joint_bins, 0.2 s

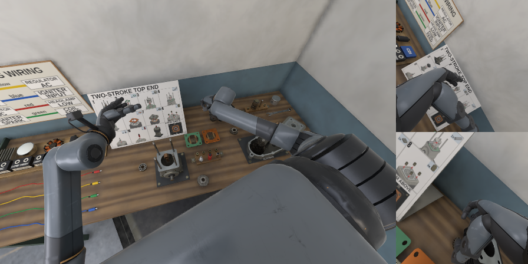R joints 7 48 -26 97 24 -51 40, 573 -351 101, 0 1 -100, 99 -10 0, 31, tips 17 14 109, 27 79 111, 6 44 75, -13 40 67. L joints 2 16 -12 119 -147 47 -88, 549 -1 356, 37 -92 -10, -83 -38 40, 96, tips 17 13 122, 29 -106 123, 6 -107 125, -18 -107 121. Torso joints 776. Base. Camera 112 -34 738, 48 -27 -83, -48 -88 0

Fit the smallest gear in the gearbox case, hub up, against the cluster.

130 124 120 126 103 121 132 83 128 128 128 128 128 128 128 128 128 128 128 128 128 128 128 128 128 128 128 255 128 128 128 128 128 128 128 128 128 128 128 128 128 128 128 128
